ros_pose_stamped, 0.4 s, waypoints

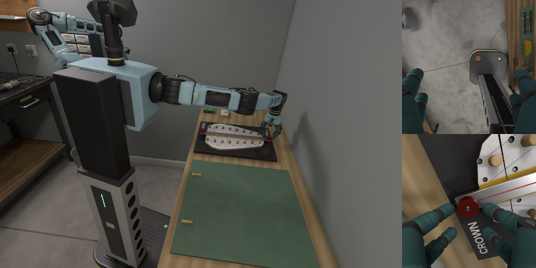R 459 -618 61, 8 0 -100, 9 100 0, 35, tips 18 -26 131, 19 25 131, -19 25 131, -19 -25 131. L 342 227 293, 0 0 -100, 0 -100 0, 112, tips 19 66 131, 19 -66 131, -19 -66 131, -19 66 131. Base. Camera -622 -590 678, 80 27 -54, 35 -93 5
right_pose: {position: {x: 0.4591, y: -0.6177, z: 0.0608}, orientation: {x: 0.043, y: 0.998, z: 0.000, w: 0.040}}
right_gripper: {position: 0.0352}
right_thumb: {thumb_x: 0.0183, thumb_y: -0.0260, thumb_z: 0.1307}
right_index: {index_x: 0.0186, index_y: 0.0254, index_z: 0.1309}
right_middle: {middle_x: -0.0186, middle_y: 0.0252, middle_z: 0.1308}
right_ring: {ring_x: -0.0186, ring_y: -0.0246, ring_z: 0.1305}
left_pose: {position: {x: 0.3424, y: 0.2272, z: 0.2930}, orientation: {x: -1.000, y: -0.001, z: 0.001, w: 0.000}}
left_gripper: {position: 0.1117}
left_thumb: {thumb_x: 0.0186, thumb_y: 0.0661, thumb_z: 0.1310}
left_index: {index_x: 0.0186, index_y: -0.0661, index_z: 0.1310}
left_middle: {middle_x: -0.0186, middle_y: -0.0661, middle_z: 0.1310}
left_ring: {ring_x: -0.0186, ring_y: 0.0662, ring_z: 0.1310}
base: {forward: 0.0000, left: 0.0000, turn_left: 0.000}

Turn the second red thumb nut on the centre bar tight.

right_pose: {position: {x: 0.4513, y: -0.6026, z: 0.0602}, orientation: {x: -0.451, y: 0.892, z: 0.020, w: 0.037}}
right_gripper: {position: 0.0347}
right_thumb: {thumb_x: 0.0183, thumb_y: -0.0258, thumb_z: 0.1307}
right_index: {index_x: 0.0186, index_y: 0.0250, index_z: 0.1308}
right_middle: {middle_x: -0.0186, middle_y: 0.0253, middle_z: 0.1304}
right_ring: {ring_x: -0.0186, ring_y: -0.0250, ring_z: 0.1306}
left_pose: {position: {x: 0.3422, y: 0.2273, z: 0.2930}, orientation: {x: -1.000, y: -0.001, z: 0.000, w: 0.000}}
base: {forward: -0.0001, left: 0.0000, turn_left: 0.000}
